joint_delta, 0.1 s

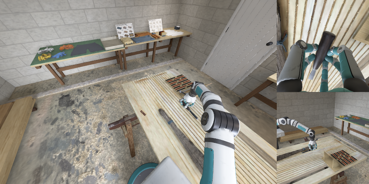R joints -32 65 50 0 64 78, 671 385 861, -1 0 -100, 69 -72 0, 28, tips 0 -31 145, 20 3 141, 8 11 138, -4 20 141, -27 -12 144. Torso joints 677. Base. Head 53 48. Camera -6 252 1621, 40 53 -75, 80 -60 0

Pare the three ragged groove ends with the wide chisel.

R499497503500499501485t501525486i482478493m494487490r487475491l525528478 B482502495
